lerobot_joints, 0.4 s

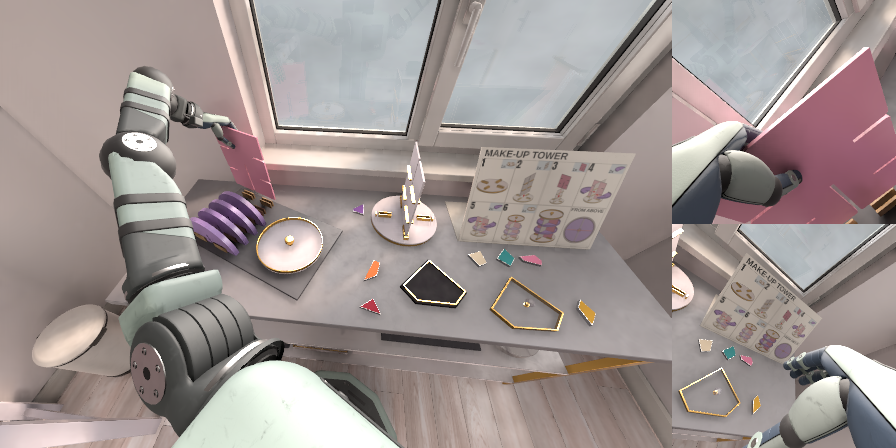R joints 162 44 57 104 77 -22 -34, 463 -247 388, 0 0 -100, 100 0 0, 81, tips 13 -10 103, 18 89 104, 3 90 105, -11 90 102. L joints 136 63 22 28 50 -59 -93, 459 665 245, 9 -20 -98, -99 -13 -7, 1, tips 14 -38 102, 19 -50 103, 3 -52 106, -11 -53 103. Torso joints 673. Base. Head 34 50. Camera 117 45 622, 53 36 -77, 56 -83 0
{"right_j1.pos": 161.8, "right_j2.pos": 43.8, "right_j3.pos": 57.2, "right_j4.pos": 104.4, "right_j5.pos": 76.8, "right_j6.pos": -21.7, "right_j7.pos": -33.9, "right_grip.pos": 100, "right_thumb_x.pos": 12.6, "right_thumb_y.pos": -10.3, "right_thumb_z.pos": 103.3, "right_index_x.pos": 17.7, "right_index_y.pos": 89.0, "right_index_z.pos": 104.3, "right_middle_x.pos": 3.3, "right_middle_y.pos": 89.6, "right_middle_z.pos": 105.3, "right_ring_x.pos": -10.5, "right_ring_y.pos": 89.9, "right_ring_z.pos": 102.2, "left_j1.pos": 136.5, "left_j2.pos": 62.5, "left_j3.pos": 22.1, "left_j4.pos": 27.8, "left_j5.pos": 50.1, "left_j6.pos": -58.9, "left_j7.pos": -92.7, "left_grip.pos": 1, "left_thumb_x.pos": 13.7, "left_thumb_y.pos": -38.1, "left_thumb_z.pos": 102.4, "left_index_x.pos": 19.3, "left_index_y.pos": -50.4, "left_index_z.pos": 103.3, "left_middle_x.pos": 3.4, "left_middle_y.pos": -52.3, "left_middle_z.pos": 105.6, "left_ring_x.pos": -10.6, "left_ring_y.pos": -53.1, "left_ring_z.pos": 102.5, "t1.pos": 673.4, "forward.pos": 0.0, "left.pos": 0.0, "turn_left.pos": 0.0, "pan.pos": 34.3, "tilt.pos": 50.0}

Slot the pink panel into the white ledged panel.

{"right_j1.pos": 161.8, "right_j2.pos": 44.0, "right_j3.pos": 57.1, "right_j4.pos": 104.6, "right_j5.pos": 76.7, "right_j6.pos": -21.7, "right_j7.pos": -33.9, "right_grip.pos": 100, "right_thumb_x.pos": 12.5, "right_thumb_y.pos": -10.3, "right_thumb_z.pos": 103.3, "right_index_x.pos": 17.8, "right_index_y.pos": 89.0, "right_index_z.pos": 104.3, "right_middle_x.pos": 3.3, "right_middle_y.pos": 89.6, "right_middle_z.pos": 105.3, "right_ring_x.pos": -10.6, "right_ring_y.pos": 89.9, "right_ring_z.pos": 102.2, "left_j1.pos": 137.7, "left_j2.pos": 62.6, "left_j3.pos": 22.6, "left_j4.pos": 28.9, "left_j5.pos": 51.8, "left_j6.pos": -57.4, "left_j7.pos": -93.4, "left_grip.pos": 0, "left_thumb_x.pos": 15.6, "left_thumb_y.pos": -52.6, "left_thumb_z.pos": 95.1, "left_index_x.pos": 17.8, "left_index_y.pos": -42.3, "left_index_z.pos": 100.4, "left_middle_x.pos": 3.4, "left_middle_y.pos": -51.5, "left_middle_z.pos": 105.1, "left_ring_x.pos": -10.5, "left_ring_y.pos": -52.4, "left_ring_z.pos": 102.3, "t1.pos": 673.6, "forward.pos": 0.0, "left.pos": -0.2, "turn_left.pos": 0.0, "pan.pos": 34.3, "tilt.pos": 50.0}
